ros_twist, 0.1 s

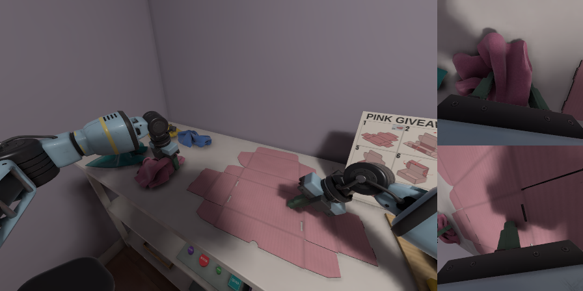R 618 -9 16, 7 55 -83, 0 -83 -55, 0. L 575 480 22, 18 5 -98, 0 -100 -5, 63. Base. Head 29 30. Camera 229 45 410, 76 42 -49, 49 -87 0

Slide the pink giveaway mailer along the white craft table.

right_twist: {linear: {x: 0.005, y: 0.020, z: 0.099}, angular: {x: 0.00, y: 0.00, z: 0.00}}
right_gripper: {position: 0.000}
left_twist: {linear: {x: -0.035, y: -0.010, z: 0.195}, angular: {x: 0.00, y: 0.00, z: 0.00}}
left_gripper: {position: 0.063}
cmd_vel: {linear: {x: 0.000, y: 0.000}, angular: {z: 0.00}}
head: {pan: 0.00, tilt: 0.00}
